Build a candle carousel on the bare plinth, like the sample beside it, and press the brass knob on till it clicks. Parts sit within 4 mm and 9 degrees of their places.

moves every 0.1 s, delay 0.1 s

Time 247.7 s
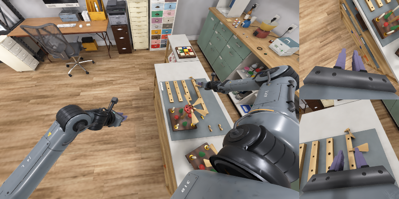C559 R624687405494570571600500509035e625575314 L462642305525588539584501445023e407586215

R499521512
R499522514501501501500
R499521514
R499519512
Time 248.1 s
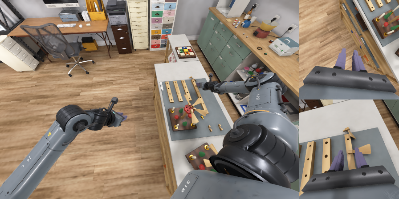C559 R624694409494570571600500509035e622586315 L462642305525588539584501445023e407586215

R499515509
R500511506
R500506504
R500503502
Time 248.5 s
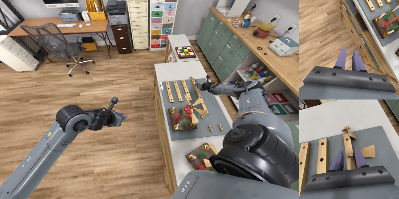C559 R624702414493569572600501508035e617597315 L462642305525588539584501445023e407586215

hold
R500501500
R500501500500500499464
hold
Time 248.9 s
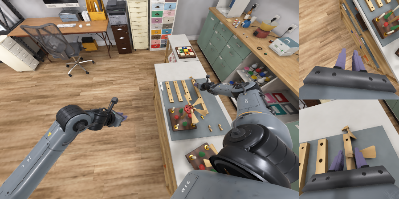C559 R624703415494569572600501508035e616598315 L462642305525588539584501445023e407586215

hold
hold
hold
hold
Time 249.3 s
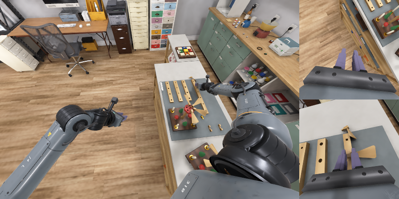C559 R624703415494569572600500508017e616599315 L462642305525588539584501445023e407586215

hold
hold
R500490500
R500479499
R500469498499498500500
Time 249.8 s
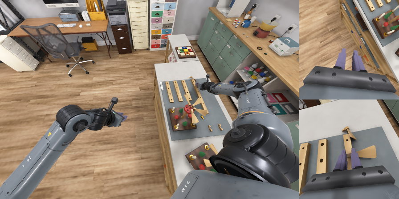C559 R624701415494569572600500508017e617597315 L462642305525588539584501445023e407586215

R499464496498495500500
R497468489496491498500
R495476482494486497500
R494482477494484497500
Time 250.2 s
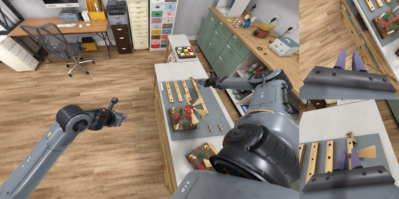C559 R623686411489572568598498518017e623580315 L462642305525588540584500445023e407586215

R494485474494483496500
R493488472493483496500
R493490471493483496500
R494492469493483496500
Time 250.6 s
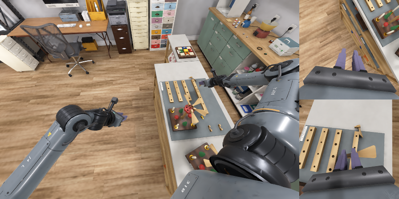C559 R620680400478579557590495542017e626566313 L462642305525588539584500445023e407586215

R494493468493483496500
R494495469493484497500
R494497469493484497500
R494498469493483496500
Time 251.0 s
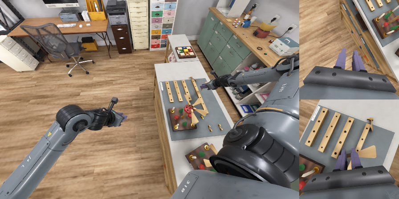C559 R617677386470586542577496564017e627557311 L462642305525588539584500445023e407586215

R495498470494483496500
R495499473494484496500
R495500474493484496500e498491499
R496497477493484497500
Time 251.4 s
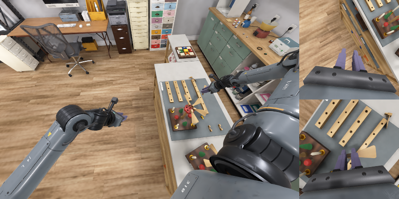C559 R615676374467590527560498580017e625550311 L462642305525588539584500445023e407586215

R496492481494483498500
R496477487496483500500
R493462491497483503500
R490457492498483505500
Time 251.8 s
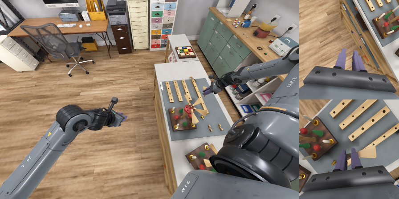C559 R613669365464593509535504593017e623544311 L462642305525588539584501445023e407586215

R487460490498483506500
R483464487498483506500
R480467485498483506500
R478470483498483505500
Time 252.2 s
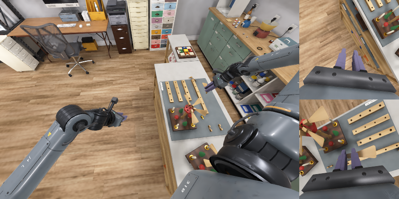C559 R606652360456590497509508599017e619532308 L462642305525588539584501445023e407586215

R477474482498483505500
R475478481498483506500
R474481479498483506500
R473484478498483506500
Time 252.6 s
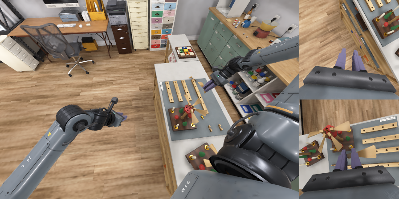C559 R597642353452586484486510598017e614523307 L462642305525588539584501445023e407586215

R473487478498483505500
R473489479498483505500
R473491479498483505500
R474494478498483506500
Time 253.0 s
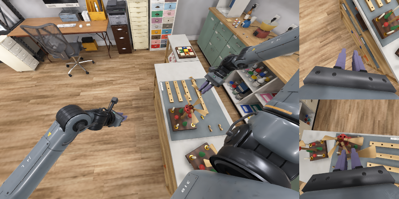C559 R584635343452581467457510590017e607518307 L462642305525588539584501445023e407586215

R476497479498483506500
R477499481498483505500
R479501483498483505500
R481502484498483506500
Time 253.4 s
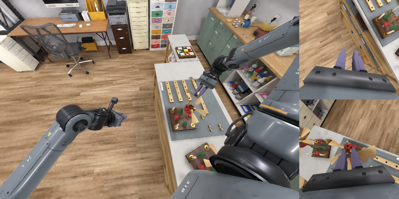C559 R573634334456577453434508575017e599515311 L462642305525588539584501445023e407586215

R484504485498483506500
R488506488499483505500
R491508491499483505500
R494512494499485504500
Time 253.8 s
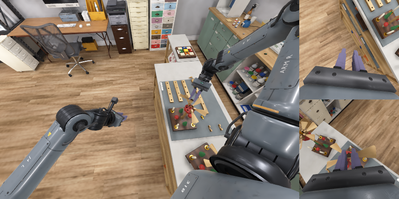C559 R567636328463572442418504557017e591517316 L462642305525588539584501445023e407586215

R497516496499488504500
R499518498499493502500
R500518499
R500512500500499500500
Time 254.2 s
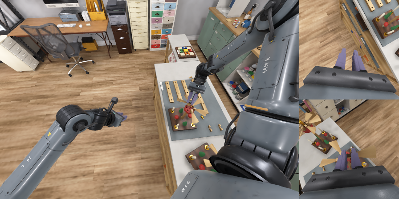C559 R565643326471569434409500541017e584523323 L462642305525588539584501445023e407586215

R501506500
R500503501
R500501500
hold
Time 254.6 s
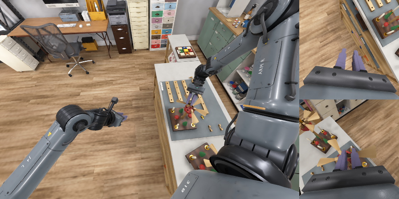C559 R565646326471569434409500541017e583526325 L462642305525588539584501445023e407586215

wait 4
R500501501
R499503501500501500500
R499505501
R500505500
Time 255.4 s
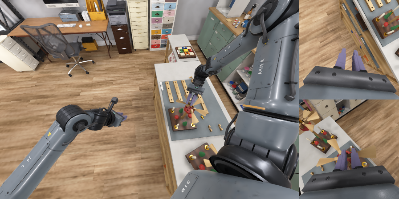C559 R565647326470569434409500541017e584526325 L462642305525588539584501445023e407586215

R500504500
R500504500
R500504499
R500504500
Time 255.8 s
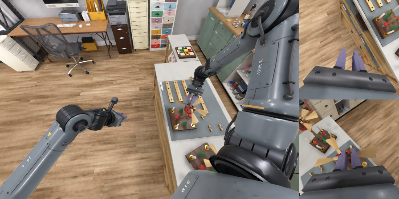C559 R565649326470569434409500541017e584528326 L462642305525588539584501445023e407586215

R500504500
R500504500
R500505500
R500506500
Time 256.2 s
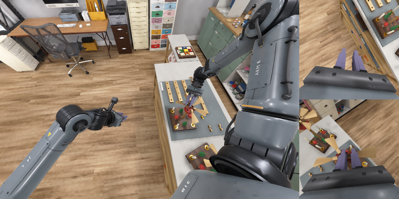C559 R565650326470569434409500541017e584529327 L462642305525588539584501445023e407586215

R500506500
R500504500
hold
hold
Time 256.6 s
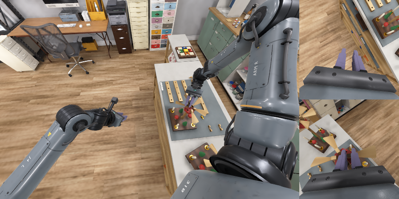C559 R565653326470569434409500542017e584531328 L462642305525588539584501445023e407586215

R500500500500500500510
R500500500500500500506
hold
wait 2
R501495503 L499495502500501499500
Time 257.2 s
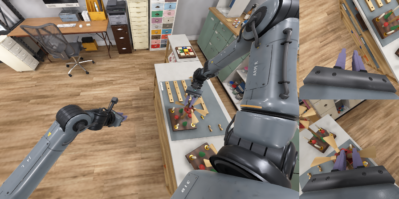C559 R565653326470569434409500542023e584531328 L462642305525588539584501445023e407586215

R503488507 L497486505501501498500
R504482511 L492478512502502497500
R506477513 L486473519503504496500
R505478512 L483476524504505494500
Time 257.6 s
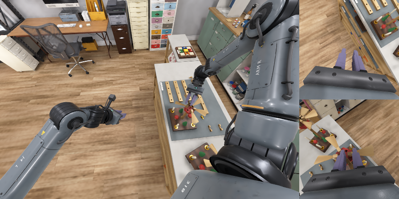C559 R566649328470569434409500542023e584528326 L461638307528587540583499444023e406584215

R504484509 L481483526504505494500
R503490505 L483492522503505495500
R502494503 L489496516503504496500
L494499509502502497500
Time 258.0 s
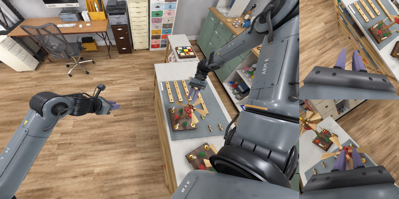C559 R568641333470569435409500542023e585524323 L453629317538583542578496438023e408580218

R500500500 L497500504
R500500500 L499500502500501499500
hold
hold
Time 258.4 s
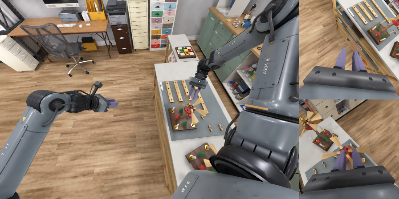C559 R568640333470569434409500542023e585524323 L451629321543580542576494435023e408579219

hold
B500500498
B501500495
B501501490
B501501485
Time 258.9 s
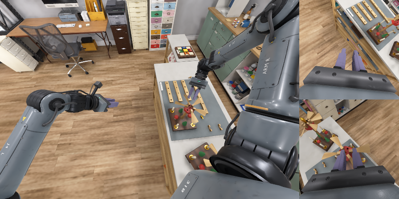C559 R568640333470569434409500542023e586524323 L451629321543580542576494435023e408580220

R500500500 B502501480
L500500500 B503501475
B503501470
B504502465
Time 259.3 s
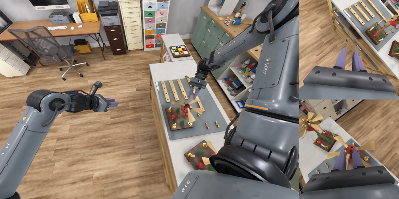C560 R568639335471569434408500540023e586523325 L451628321542580543577494436023e410579220

B504502461
B504502457
B505502452
B506502448
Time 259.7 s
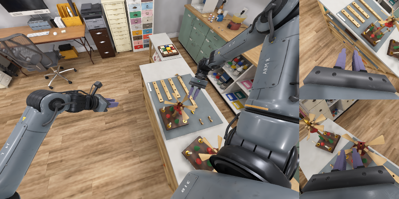C559 R566639335470569434409500542023e583523325 L449628323543580542576494435023e406579221

B506503444
B506503441
B507503437
B507503434
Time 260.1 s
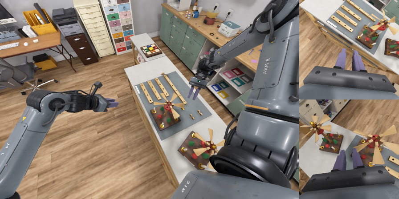C560 R570643333469569435410500543023e587527322 L452632322543580541575494434023e408582221

B507503431
B508503428
B508503425
B508503423
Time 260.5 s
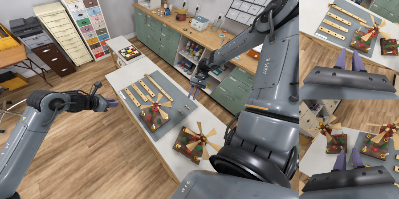C560 R565639329471569434409500541023e585524318 L448628316543580542576494435023e406579218

B508503421
B509504419
B509504418
B509504417
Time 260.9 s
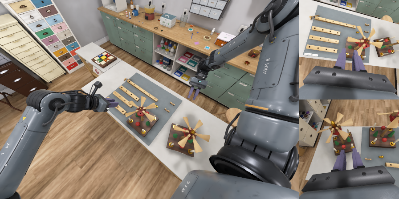C559 R570641335469569435410500543023e587525325 L452629325544580541574494433023e408580225

B509503416
B509503415
B509504415
B509504415
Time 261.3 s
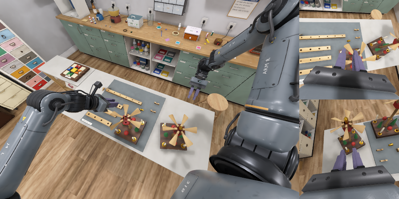C559 R573639335468569435410500544023e590523324 L455628325544580541574494433023e410579225

B509504415
B509503416
B509503417
B508504419
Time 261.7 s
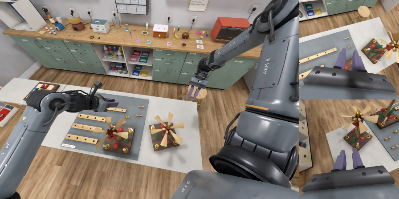C559 R568640333469569435410500543023e585524322 L450628322543580541575494434023e407579221

B508504420
B508503422
B509503424
B508503426
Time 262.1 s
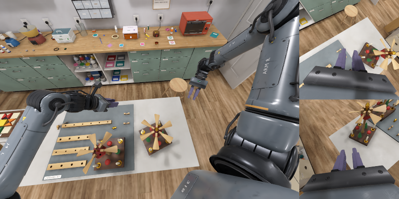C559 R570641334469569435410500544023e587525324 L452630324544580541574494433023e407581224

B508503428
B507503431
B507503435
B506503438
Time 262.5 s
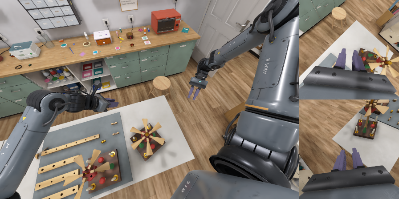C560 R571644333470569434409500542023e591528322 L453633321543580542576494435023e411584222

B506503441
B506503445
B506502449
B505502453
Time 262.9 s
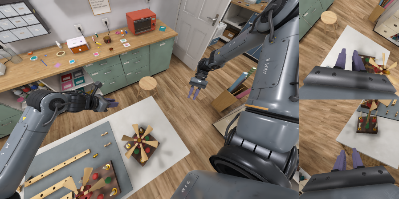C560 R571640333471569434409500541023e590524322 L453629319542580542576494436023e412580220

B504502458
B504502463
B503502467
B503501471
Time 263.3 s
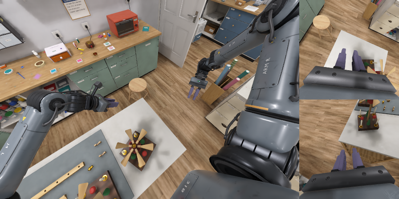C560 R568636332471569434409500541023e586520321 L451624318542580543576494436023e409575218

B503501476
B502501481
B501501486
B501500491
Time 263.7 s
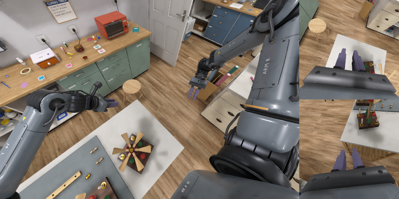C559 R569640333470569434409500542023e586524322 L452628320543580542576494435023e409579218

hold
hold
hold
hold
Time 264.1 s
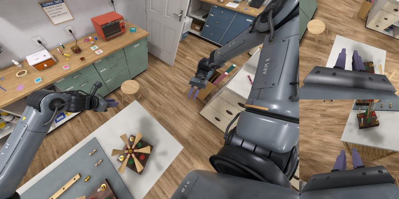C559 R569640333471569434409500541023e586524323 L451628319542580542576494436023e409579217

hold
R500501500 L500501500
R500505500e500505500 L500505500e500505500
R500511500e500512500 L500511500e500512500
R500518500e500518500 L500518500e500518500
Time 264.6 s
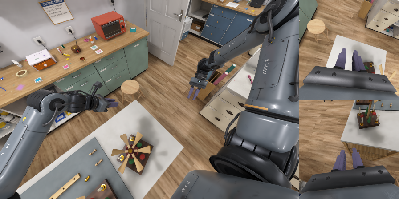C559 R569641336471569434409500541023e586524327 L452629323542580543576494436023e410579221

R500522500e500522501 L500522500e500521500
R500527500e500525503 L500527500e500524499
R500523500e500522501 L500523500e500521500
R500520500e500520500 L500520500e500520500
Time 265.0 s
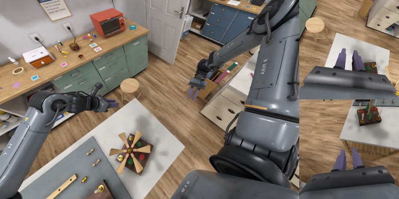C559 R566642329470569434409500542023e583524319 L448631316543580542576494435023e406579214

R500520500e500520500 L500520500e500520500
R500519500e500519499 L500519500e500520500
R500520500e500520499 L500520500e500520500
R500521500e500521500 L500521500e500521500
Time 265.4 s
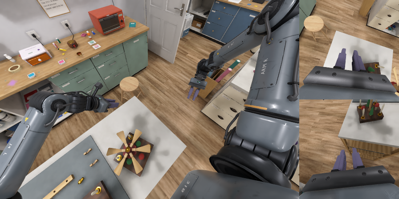C559 R566643334471569434409500541023e583525325 L449631321543580542576494435023e407580219

R500520500e500520500 L500520500e500521500
R500519500e500519500 L500519500e500520500
R500519500e500519500 L500520500e500519500
R500519500e500519500 L500519500e500519500
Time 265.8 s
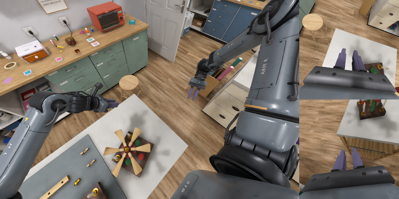C559 R567641335471569434409500541023e584524326 L450629321542580543576494436023e408579219

R500517500e500518499 L500517500e500518500
R500512500e501514497 L500512500e500515500
R500506500e501507497 L500505500e500508500
hold
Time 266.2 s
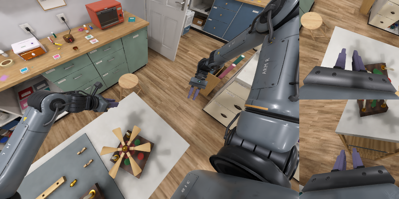C559 R566641334471569434409500541023e584525325 L449630321542580543576494436023e408580219

hold
hold
hold
L493501495501497498500
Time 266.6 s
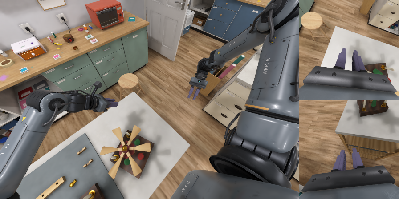C559 R566640334471569434409500541023e584524325 L449629321542580543576494436023e408580219

L484500490502493496513
L473500482503489495500
L466499477503486493500
L460500473504485492500
